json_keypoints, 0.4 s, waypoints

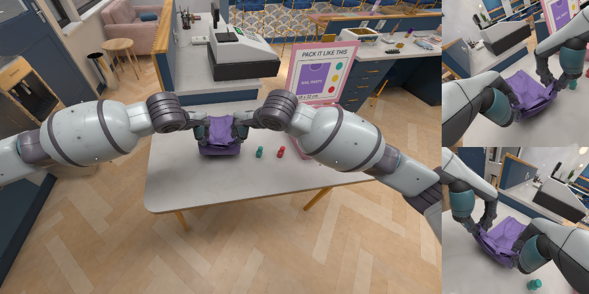R 641 -110 132, -3 16 -99, 99 15 -1, 2, tips 22 47 152, 30 70 154, 6 70 154. L 649 20 134, -4 -16 -99, -98 21 0, 3, tips 22 -47 153, 30 -70 154, 5 -70 154. Base. Head -5 50. Camera 199 -7 622, 64 -6 -77, -9 -100 0
{"right": {"points": [644.9, -129.0, 249.9, 629.8, -111.6, 131.7, 651.7, -108.3, 131.4], "thumb": [21.9, 47.4, 152.4], "index": [29.8, 69.9, 154.1], "middle": [5.9, 70.0, 153.9]}, "left": {"points": [653.8, 39.8, 252.6, 638.0, 22.8, 134.4, 660.1, 18.1, 134.2], "thumb": [22.2, -46.9, 152.6], "index": [29.6, -69.7, 154.0], "middle": [5.5, -70.1, 154.4]}, "base": [0.0, 0.0, 0.000], "head": [-0.087, 0.874]}

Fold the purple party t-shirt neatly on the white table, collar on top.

{"right": {"points": [678.4, -129.1, 261.9, 658.0, -112.0, 144.4, 677.9, -109.0, 143.1], "thumb": [21.8, 49.7, 151.6], "index": [29.7, 68.6, 154.2], "middle": [6.0, 68.7, 153.3]}, "left": {"points": [687.6, 38.9, 264.9, 666.6, 22.5, 147.5, 686.3, 18.1, 146.3], "thumb": [22.2, -49.7, 151.7], "index": [29.6, -67.9, 153.4], "middle": [6.4, -69.7, 153.7]}, "base": [0.0, -0.1, 0.000], "head": [-0.086, 0.874]}
